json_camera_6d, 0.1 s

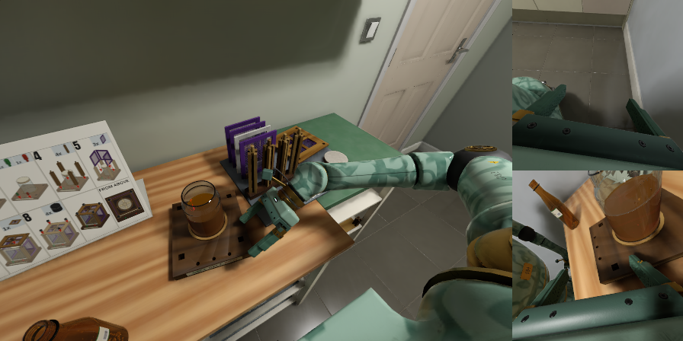R -17 156 485, -74 66 10, -23 -39 89, 110. L -223 903 339, 32 95 4, -93 33 -15, 110. Base. Head -27 44. Camera 1350, 0 -72 -70
{"right": {"position": [-0.017, 0.156, 0.485], "rotation": [-0.628, -0.639, -0.445, -0.232, -0.392, 0.890], "gripper": 0.110}, "left": {"position": [-0.223, 0.903, 0.339], "rotation": [0.156, -0.010, -0.988, -0.933, 0.326, -0.151], "gripper": 0.110}, "base": [0.000, 0.000, 0.000], "head": [-0.465, 0.773]}

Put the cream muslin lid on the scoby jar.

{"right": {"position": [0.016, 0.129, 0.507], "rotation": [-0.713, -0.629, -0.309, -0.100, -0.345, 0.933], "gripper": 0.110}, "left": {"position": [-0.223, 0.903, 0.339], "rotation": [0.156, -0.010, -0.988, -0.933, 0.326, -0.150], "gripper": 0.110}, "base": [0.000, 0.000, 0.000], "head": [-0.464, 0.772]}
